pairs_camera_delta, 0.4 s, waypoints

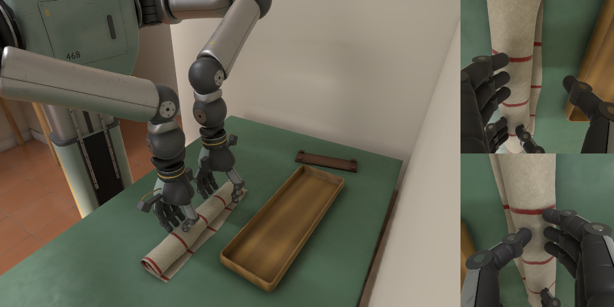R -121 170 744, 4 84 54, -83 -28 49, 13, tips 0 -16 144, 23 15 147, 0 15 147, -23 15 147. L -21 104 804, 11 86 50, 83 20 -52, 63, tips 0 40 145, 23 -40 147, 0 -40 147, -23 -41 147. Camera 601, -3 -84 -54

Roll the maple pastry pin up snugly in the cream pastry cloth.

R: position x=+43 y=+15 z=-24 grip=+2 thumb thumb_x=+0 thumb_y=-2 thumb_z=+1 index index_x=+0 index_y=+1 index_z=+0 middle middle_x=+0 middle_y=+1 middle_z=+0 ring ring_x=+0 ring_y=+0 ring_z=+0 | L: position x=+12 y=+6 z=-5 rotation rx=-2.3 ry=+1.7 rz=-2.6 grip=-1 thumb thumb_x=+0 thumb_y=+1 thumb_z=+0 index index_x=+0 index_y=+0 index_z=+0 middle middle_x=+0 middle_y=+0 middle_z=+0 ring ring_x=+0 ring_y=+1 ring_z=+0
